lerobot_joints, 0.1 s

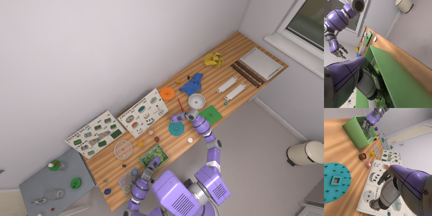R joints 53 45 -4 91 76 -79 -82, 570 -327 187, 58 -10 -81, 17 98 0, 32, tips 16 14 124, 15 79 126, 6 44 74, -10 40 66. L joints 51 39 -54 125 42 -60 -34, 418 19 62, 50 0 -86, 0 100 0, 21, tips 15 -22 124, 15 -71 125, 6 -45 63, -10 -43 56. Torso joints 480. Base. Camera 202 -55 1471, 36 -17 -92, -61 -79 -9
{"right_j1.pos": 53.1, "right_j2.pos": 45.1, "right_j3.pos": -4.3, "right_j4.pos": 91.3, "right_j5.pos": 75.9, "right_j6.pos": -79.4, "right_j7.pos": -82.2, "right_grip.pos": 33, "right_thumb_x.pos": 15.6, "right_thumb_y.pos": 14.3, "right_thumb_z.pos": 124.4, "right_index_x.pos": 14.8, "right_index_y.pos": 79.1, "right_index_z.pos": 125.6, "right_middle_x.pos": 6.2, "right_middle_y.pos": 43.7, "right_middle_z.pos": 73.8, "right_ring_x.pos": -9.9, "right_ring_y.pos": 40.2, "right_ring_z.pos": 66.0, "left_j1.pos": 51.0, "left_j2.pos": 39.0, "left_j3.pos": -54.0, "left_j4.pos": 124.7, "left_j5.pos": 42.1, "left_j6.pos": -60.1, "left_j7.pos": -33.7, "left_grip.pos": 22, "left_thumb_x.pos": 15.3, "left_thumb_y.pos": -21.8, "left_thumb_z.pos": 124.3, "left_index_x.pos": 15.3, "left_index_y.pos": -70.7, "left_index_z.pos": 125.3, "left_middle_x.pos": 6.0, "left_middle_y.pos": -45.3, "left_middle_z.pos": 62.6, "left_ring_x.pos": -9.9, "left_ring_y.pos": -43.0, "left_ring_z.pos": 55.6, "t1.pos": 480.0, "forward.pos": 0.0, "left.pos": 0.0, "turn_left.pos": 0.0}

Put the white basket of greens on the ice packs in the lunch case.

{"right_j1.pos": 53.1, "right_j2.pos": 45.1, "right_j3.pos": -4.3, "right_j4.pos": 91.3, "right_j5.pos": 75.9, "right_j6.pos": -79.4, "right_j7.pos": -82.3, "right_grip.pos": 33, "right_thumb_x.pos": 15.6, "right_thumb_y.pos": 13.9, "right_thumb_z.pos": 124.4, "right_index_x.pos": 14.8, "right_index_y.pos": 78.9, "right_index_z.pos": 125.6, "right_middle_x.pos": 6.2, "right_middle_y.pos": 43.7, "right_middle_z.pos": 73.9, "right_ring_x.pos": -9.9, "right_ring_y.pos": 40.3, "right_ring_z.pos": 65.8, "left_j1.pos": 50.2, "left_j2.pos": 39.1, "left_j3.pos": -54.3, "left_j4.pos": 124.1, "left_j5.pos": 41.5, "left_j6.pos": -59.1, "left_j7.pos": -34.2, "left_grip.pos": 6, "left_thumb_x.pos": 17.3, "left_thumb_y.pos": -44.1, "left_thumb_z.pos": 118.4, "left_index_x.pos": 18.0, "left_index_y.pos": -49.6, "left_index_z.pos": 119.3, "left_middle_x.pos": 6.0, "left_middle_y.pos": -44.5, "left_middle_z.pos": 63.3, "left_ring_x.pos": -9.9, "left_ring_y.pos": -42.2, "left_ring_z.pos": 56.3, "t1.pos": 480.1, "forward.pos": -0.1, "left.pos": 0.0, "turn_left.pos": 0.0}
